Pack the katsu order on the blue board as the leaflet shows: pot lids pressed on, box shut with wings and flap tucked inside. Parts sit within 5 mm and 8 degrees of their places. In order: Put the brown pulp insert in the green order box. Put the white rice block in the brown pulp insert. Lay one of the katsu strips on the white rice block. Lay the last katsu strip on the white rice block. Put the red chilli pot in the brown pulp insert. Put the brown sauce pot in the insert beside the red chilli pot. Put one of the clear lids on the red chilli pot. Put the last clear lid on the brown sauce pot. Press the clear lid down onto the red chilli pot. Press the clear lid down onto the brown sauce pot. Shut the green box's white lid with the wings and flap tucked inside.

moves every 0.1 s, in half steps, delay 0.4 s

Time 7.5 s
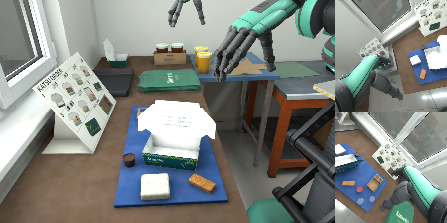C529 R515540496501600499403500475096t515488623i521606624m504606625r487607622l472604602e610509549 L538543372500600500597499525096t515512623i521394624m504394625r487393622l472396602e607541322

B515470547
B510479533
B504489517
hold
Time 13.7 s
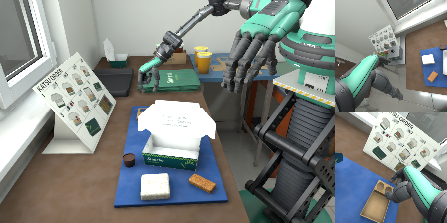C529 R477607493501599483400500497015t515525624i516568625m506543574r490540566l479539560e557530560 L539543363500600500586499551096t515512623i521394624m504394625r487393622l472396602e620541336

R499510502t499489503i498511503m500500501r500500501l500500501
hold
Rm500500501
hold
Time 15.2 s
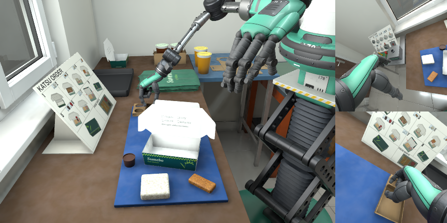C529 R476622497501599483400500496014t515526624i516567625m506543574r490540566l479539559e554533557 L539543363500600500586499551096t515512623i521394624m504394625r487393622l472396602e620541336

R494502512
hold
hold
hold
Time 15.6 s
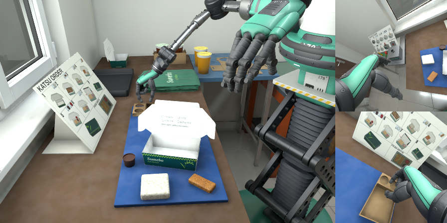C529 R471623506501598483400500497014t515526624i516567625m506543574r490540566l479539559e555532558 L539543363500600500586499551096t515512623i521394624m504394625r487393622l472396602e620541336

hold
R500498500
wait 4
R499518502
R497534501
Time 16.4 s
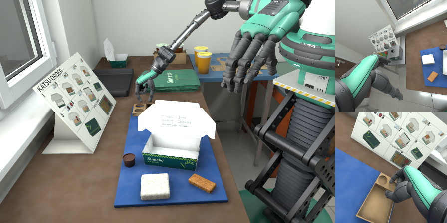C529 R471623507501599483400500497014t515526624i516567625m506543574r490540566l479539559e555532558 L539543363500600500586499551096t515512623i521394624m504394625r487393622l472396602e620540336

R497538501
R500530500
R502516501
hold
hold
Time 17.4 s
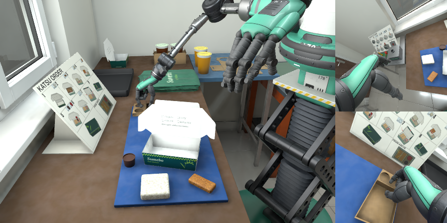C529 R471630508500599483400500497014t515526624i516567625m506543574r490540566l479539559e552535556 L539543363500600500586499551096t515512623i521394624m504394625r487393622l472396602e620540336

Rt500504500i500496500
Rt500504500i500496500
Rt499504500i500496500
Rt499504500i500496500
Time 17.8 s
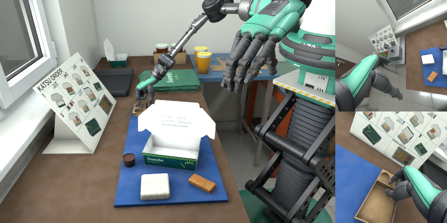C529 R471630508500599483400500497006t515532624i516563625m506543574r490540566l479539559e552535557 L539543363500600500586499551096t515512623i521394624m504394625r487393622l472396602e620541336

Rt500504500i501495500
Rt500505500i500495500
Ri500495500
Rt500504499i500497499
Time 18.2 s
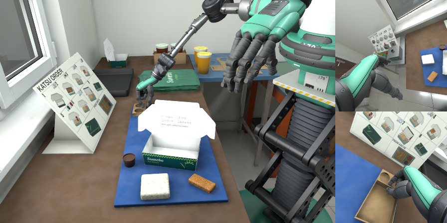C529 R471630508500599483400500497000t515537624i516559625m506543574r490540566l479539559e552535557 L539543363500600500586499551096t515512623i521394624m504394625r487393622l472396602e620540336

Rt501509496i501492496m500500498r500500499l500500499
Rt502514494i503487494m500500497r500500497l501500497
Rt502514494i503486494m500500497
Rm500500497r500500497
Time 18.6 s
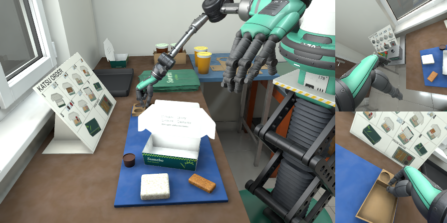C529 R471630508500599483400500497000t515540625i516555626m506543574r490540566l479539559e552535557 L539543363500600500586499551096t515512623i521394624m504394625r487393622l472396602e620540336

Rm500500497r500500497l501500498
Rm500500497l500500498
Rm500500497r500500497l500500498
Rm500500497r500500497l500500498
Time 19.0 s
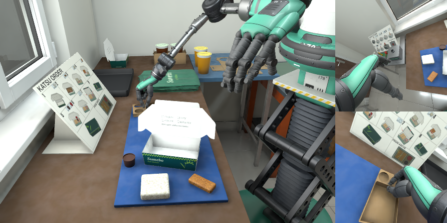C529 R471630508500599483400500497000t515542624i517554625m506544571r490540563l479539557e552535557 L539543363500600500586499551096t515512623i521394624m504394625r487393622l472396602e620541336

R500498500
R500486500m500500497r499501498l500501498
R498468499500498500500
R497446496500486500500
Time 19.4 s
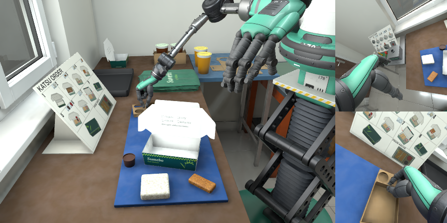C529 R471630508500599483400500497000t515542624i518554625m506544567r491540560l479539554e552535557 L539543363500600500586499551096t515512623i521394624m504394625r487393622l472396602e620540336

R499432493500476500500m500501498r500501499l500501499
R497420485500468500500
R496416478500464500500
R497418467500460500500r500501499l500501499
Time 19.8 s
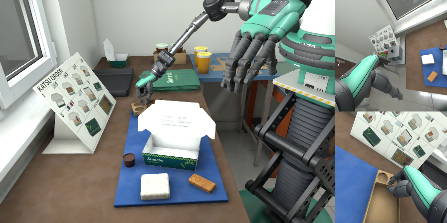C529 R470626507501599483400500495000t515542624i518554625m506544564r490541557l479540552e553534557 L539543363501600500586499551096t515512623i521394624m504394625r487393622l472396602e620541336

R498422461500460500500
R497428453500460500500
R497434449501460498500
R499442445501462498500t503513495r500501500
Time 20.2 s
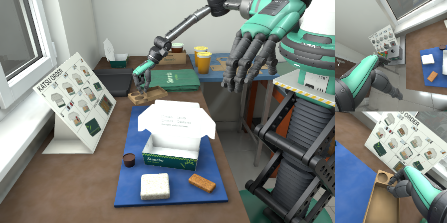C529 R470610504504599484404500472000t515542624i518554625m506545562r490541557l478541551e557529560 L539543363500600500586499551096t515512623i521394624m504394625r487393622l472396602e620540336

R498446443500462500500
R499450441500462500500
R501452437500462500500
R503456437501462498500
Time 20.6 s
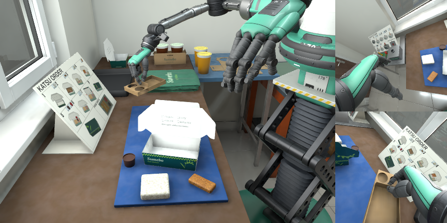C529 R470595494509599486416500446000t515542624i518554625m506545562r490542556l478542551e556529559 L539543363500600500586499551096t515512623i521394624m504394625r487393622l472396602e620540336

R504462435501462498500e456508464
R505464433500462500500e458504460
R506466431500462500500
R509474430501462498500
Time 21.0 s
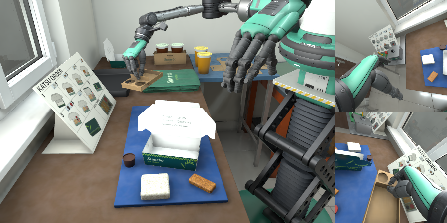C529 R470584482512599489434500425000t516542624i518554625m506545562r490543556l478542551e549533554 L539543363500600500586499551096t515512623i521394624m504394625r487393622l472396602e620540336

R510474429500462500500
R512478429500462500500
R514482429500462500500
R517488428500462500500
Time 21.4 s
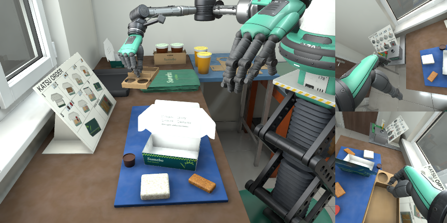C529 R472577468515599493458500409000t516542624i518554625m506545562r490543556l478542551e540534545 L539543363500600500586499551096t515512623i521394624m504394625r487393622l472396602e620541336

R518490426500462500500
R520494427500462500500
R521500428500462500500
R525510430500462500500t504513495
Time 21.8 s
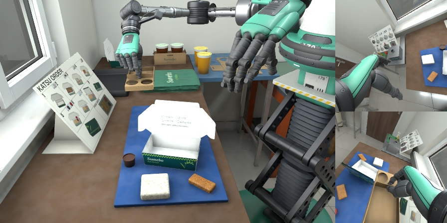C529 R474573453517599498484501401000t516542624i518554625m506545562r490543556l478542551e531536533 L539543363500600500586499551096t515512623i521394624m504394625r487393622l472396602e620541336

R530516430500462500500
R534526434502462501500e485504429
R536534440502462501500e491506435
R536544447500462500500e495512439
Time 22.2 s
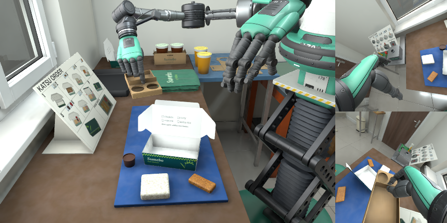C529 R479573438516599502512500401000t516542624i518554625m506545562r490543556l478542551e525537519 L539543363500600500586499551096t515512623i521394624m504394625r487393622l472396602e620541336

R540554453500462500500
R542562463500462500500
R541568472500462500500
R543574482501462498500
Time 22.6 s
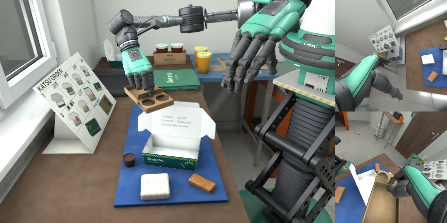C529 R485579425515599507539501408000t516542624i518554625m506545562r490543556l478542551e522539504 L539543363500600500586499551096t515512623i521394624m504394625r487393622l472396602e620540336

R544576489500462500500
R541576494500466500500
R537568499500474500500
R528552503500484500500e505516496
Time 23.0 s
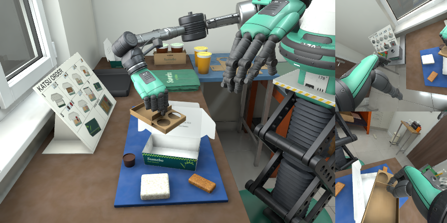C529 R494592417512599511563501422000t516542624i518554625m506545562r490543556l478542551e522544493 L539543363501600500586499551096t515512623i521394624m504394625r487393622l472396602e620540336

R519534503
R508516502
R504506502
hold
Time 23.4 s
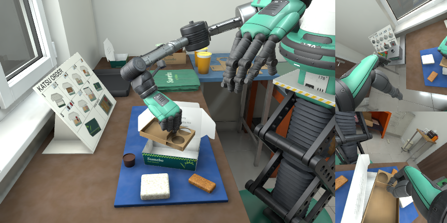C529 R502608417510599514579501438000t516542624i518554625m506545562r490543556l478542551e524551488 L539543363500600500586499551096t515512623i521394624m504394625r487393622l472396602e620540336

hold
hold
hold
hold
hold
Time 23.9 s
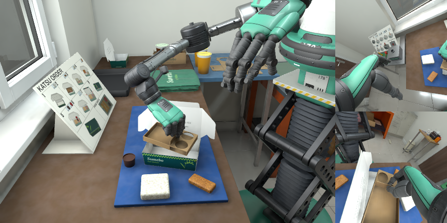C529 R504611417510599514579501439000t516542624i518554625m506545562r490543556l478542551e524552489 L539543363500600500586499551096t515512623i521394624m504394625r487393622l472396602e620540336

R501502503499494497500
R503504506497486496500
R505510507494478495500
R506512510492474494500
R506516510495476493500
R505522507497480494500
R503536504497486496500
R501546503
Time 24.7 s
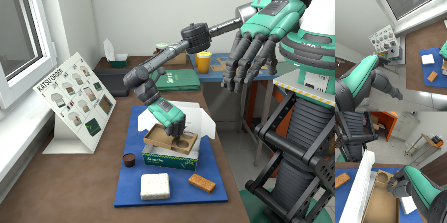C529 R504612418511599512584498446000t516542624i518554625m506545562r490543556l478542551e525553487 L539543363500600500586499551096t515512623i521394624m504394625r487393622l472396602e620540336

R501550503
R499546502t505513495
R500536500
R500524500t503509497i500489496
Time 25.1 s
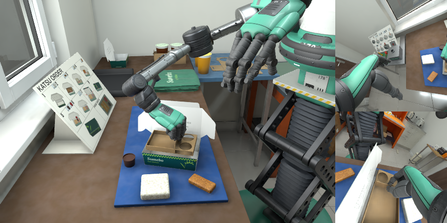C529 R505617419513599510591492459000t516542624i518554625m506545562r490543556l478542551e526555482 L539543363500600500586499551096t515512623i521394624m504394625r487393622l472396602e620540336

R501512498t501503499i500496499
R500504500t499500500i500501500
Rt500499500i501501500
Rt500498500i500502500
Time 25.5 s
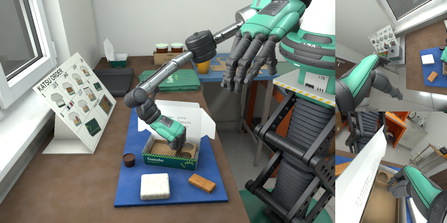C529 R505627419513599510591492460000t517542624i518554625m506545562r490543556l478542551e529558478 L539543363500600500586499551096t515512623i521394624m504394625r487393622l472396602e620540336

Rt500498500i500502500
Rt500493500i499506500m500500502r500499501l500499501
Rt500493500r500498504
Ri499504500m500500505l501498505
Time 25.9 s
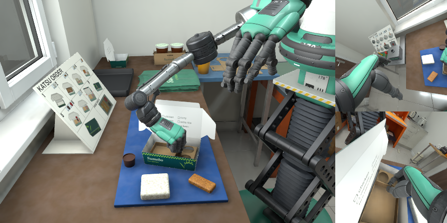C529 R505628419513599510591492460000t516540624i518556626m506545562r490543556l478542551e529559477 L539543363500600500586499551096t515512623i521394624m504394625r487393622l472396602e620540336

Ri499502500m500497506r500499507l501499503
Rt500498500m500499507l501499506
Ri499500500m500500505r500500504
Rt499499500m500501504r500500502l500499504
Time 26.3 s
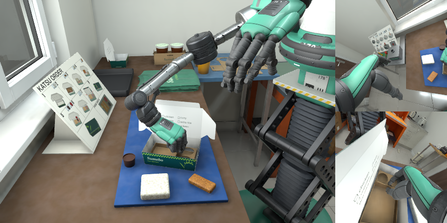C529 R505628419513599510591492460003t516535624i517561626m506545564r490542557l478541551e529559477 L539543363500600500586499551096t515512623i521394624m504394625r487393622l472396602e620540336

Rr500500502l500500502
Rm500500502l500500501
hold
hold
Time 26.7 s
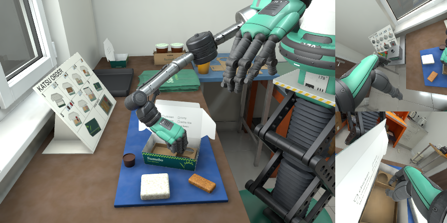C529 R505628419513599510591492460006t516532624i516563626m506543571r490541564l479540558e529559477 L539543363500600500586499551096t515512623i521394624m504394625r487393622l472396602e620540336

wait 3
R503480499
R503462499
R500458500500502500500
R497464496499508502500t500497500i499503500e488482523
R494466486497518501500t500492500i499508500e489484521
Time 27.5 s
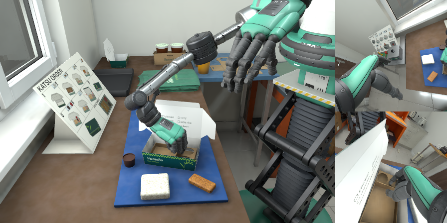C529 R505628419513599510591492460006t515531624i516562626m506543574r490541566l479539559e529559477 L539543363500600500586499551096t515512623i521394624m504394625r487393622l472396602e620540336

R490468475497526501500t500487500i499513500
R487474464496532503500t500483500i500517500
R481478459497536505500t500482500i500518500
R480484456497538505500t500482500i500518500
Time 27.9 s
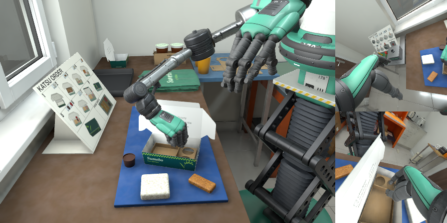C529 R505621419512599510590493458007t515531624i515563626m506543574r490541566l479539559e527556481 L539543363500600500586499551096t515512623i521394624m504394625r487393622l472396602e620540336

R480488456495538504500t500482500i500517500
R480492456495538504500t500483500i500516499
R479494458497538505500
R479498458499536506500
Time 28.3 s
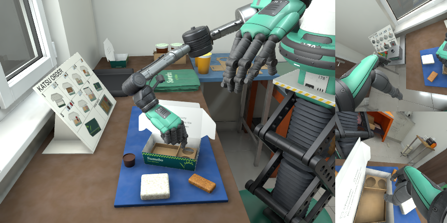C529 R502615412512599506579494439034t515513624i515581626m506543574r490541566l479539559e526555484 L539543363500600500586499551096t515512623i521394624m504394625r487393622l472396602e620540336

R479504458499536506500e499496497
R479510458497538505500e500498496
R478514459499538506500
R480522460499536506500
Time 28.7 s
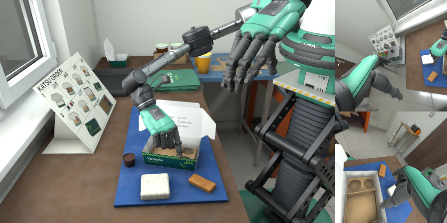C529 R498613403510599501560494420065t515492624i515602625m506543574r490541566l479539559e526555484 L539543363500600500586499551096t515512623i521394624m504394625r487393622l472396602e620540336

R482528461499536506500
R483532464499534506500
R484532469501530507500
R490526479502522505500
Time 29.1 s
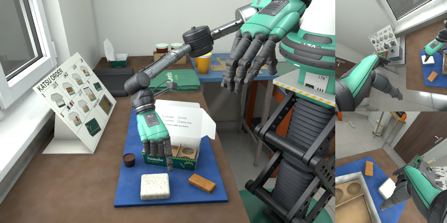C529 R493615394507600499536496407067t515491624i515603625m506543574r490541566l479539559e526554482 L539543363500600500586499551096t515512623i521394624m504394625r487393622l472396602e620540336

R496518487501514503500
R497510494
R498504499499502502500
hold
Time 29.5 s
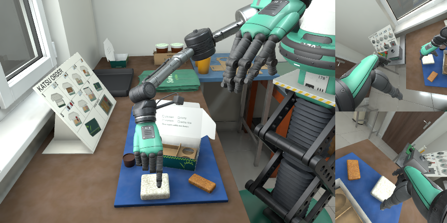C529 R489622386503600498513498401067t515491624i515603625m506543574r490541566l479539559e528556478 L539543363501600500586499551096t515512623i521394624m504394625r487393622l472396602e620540336

hold
hold
hold
hold
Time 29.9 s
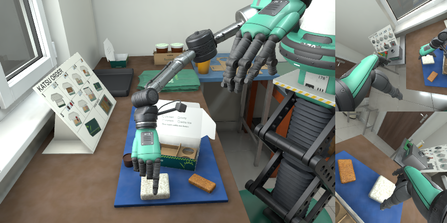C529 R488624384502600498506498400067t515491624i515603625m506543574r490541566l479539559e529557476 L539543363500600500586499551096t515512623i521394624m504394625r487393622l472396602e620540336

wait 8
R497518501502502501500
R495536502504502500500
R496540503
R498530499
R500516500
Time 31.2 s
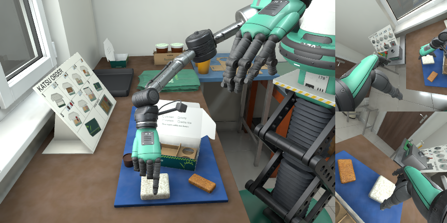C529 R488624384501600498506498400067t515491624i515603625m506543574r490541566l479539559e529557476 L539543363500600500586499551096t515512623i521394624m504394625r487393622l472396602e620540336

hold
hold
Rt500504501i500495501
Rt500506501i500493501
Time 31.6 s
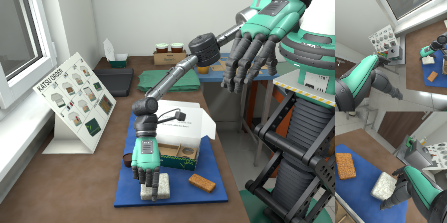C529 R487632385501600500505500400067t515491624i515603625m506543574r490541566l479539559e531560472 L539543363501600500586499551096t515512623i521394624m504394625r487393622l472396602e620540336

Rt500506500i500494500
Ri500496500
Ri500496500
Rt500498500i500495500
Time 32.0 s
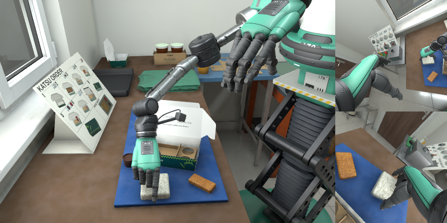C529 R487632385501600500505500400064t515493624i515600625m506543574r490541566l479539559e532560472 L539543363500600500586499551096t515512623i521394624m504394625r487393622l472396602e620540336

Rt500503500i500498500
Rt500509501i500496501m500500499r500500499l500500499
Rt500514501i500494501m500500497r500500497l501500497
Rt500510501i500492501
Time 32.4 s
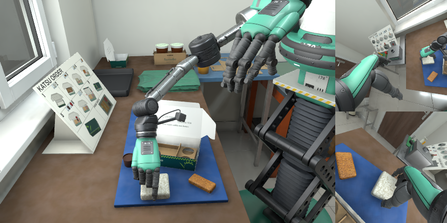C529 R487632385501600500505500400057t515497624i515594625m506543574r490541566l479539559e531560472 L539543363500600500586499551096t515512623i521394624m504394625r487393622l472396602e620540336

Rt501509501i501490501m500500497r500500497
Rm500500497r500500497l500500498
Rm500500497l500500498
R500498500t500508501m500500497r500500497l500500498
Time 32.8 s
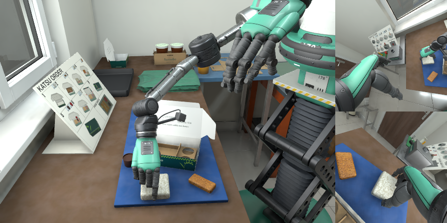C529 R487632385501600500505500400053t515500624i515594626m506544572r490541564l479539558e532560472 L539543363500600500586499551096t515512623i521394624m504394625r487393622l472396602e620540336

R500488500m500500497r500500497l500501498
R500476500500502500500
R499468502500512500500m500500497r499501497l500501498
R500466504500520500500e478476538
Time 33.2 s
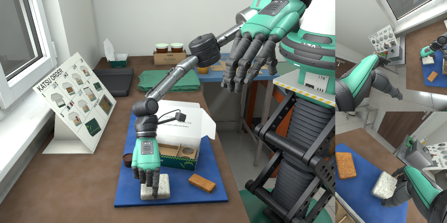C529 R487632385501600500505500400052t515500625i515592626m506544569r491540561l479539555e531560472 L539543363500600500586499551096t515512623i521394624m504394625r487393622l472396602e620540336

R501462507502528501500
R501460512502534501500m500501498r500501499l500501499
R502462517503538499500
R502466521501538498500
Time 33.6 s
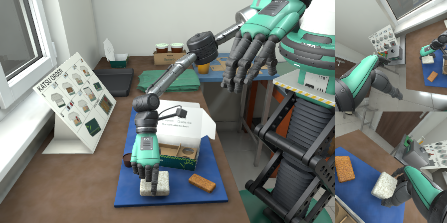C529 R487628385501600500500500400052t515500625i515592626m506544565r490541558l479541553e530559475 L539543363501600501586499551096t515512623i521394624m504394625r487393622l472396602e620540336

R504468522501538498500
R503470524501538498500
R502472526501538498500e490472528
R504476527503538499500e493474526
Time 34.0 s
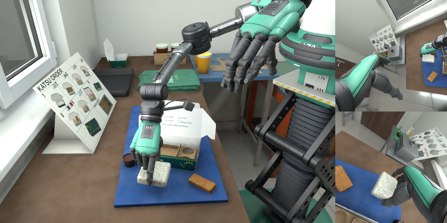C529 R488620388501600502476502403053t515500625i515592626m506545563r490542557l478542551e525552484 L539543363500600501586499551096t515512623i521394624m504394625r487393622l472396602e620540336

R503478529504538497500e495480522
R503480529501538498500e497484523
R505482530501538498500
R507482530501538498500
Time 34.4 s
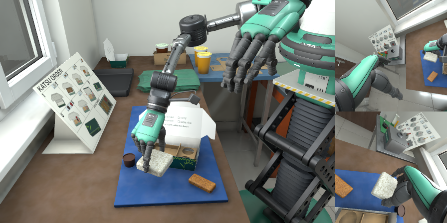C529 R488615393502600502451503413053t515500625i515592626m506545563r490542556l478542551e523546492 L539543363501600500586499551096t515512623i521394624m504394625r487393622l472396602e620541336

R507486530502538496500
R504488531502538496500
R506490532502538496500
R505492534503538499500
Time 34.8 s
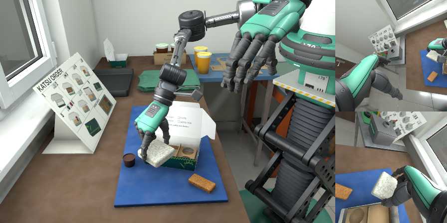C529 R489611399504600502429504430053t515500625i515592626m506545563r490542556l478542551e522543497 L539543363501600500586499551096t515512623i521394624m504394625r487393622l472396602e620541336

R507494535503538499500
R508494533502536496500t501508500i499492500r500501499
R508498533502536496500e500494509
R507502535501538498500e500498504
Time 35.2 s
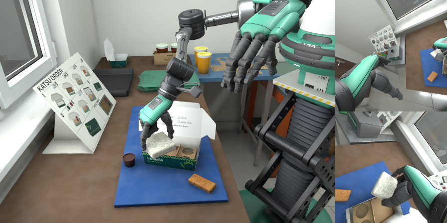C529 R490609406507600502412507452053t515500625i515592626m506545563r490542556l478542551e522542500 L539543363501600500586499551096t515512623i521394624m504394625r487393622l472396602e620541336

R507506535501538498500e501500507
R508510533502538496500
R507518530502538496500
R506524528501536498500
